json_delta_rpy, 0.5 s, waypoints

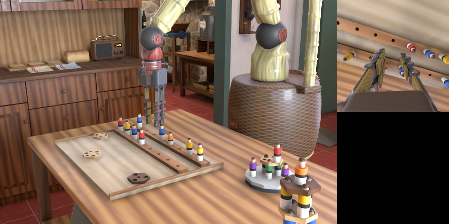R 612 195 128, 0 1 -100, 55 -84 -1, 34. Base. Camera 981 1478 537, -30 -91 -28, -95 32 -2

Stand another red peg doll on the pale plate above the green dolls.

{"arm": {"position": {"x": 33.3, "y": -46.5, "z": -14.1}, "rotation": {"roll": -0.7, "pitch": -0.1, "yaw": 2.7}, "grip": 0.27}, "base": {"forward": 0.2, "left": 0.1, "turn_left": 0.0}}
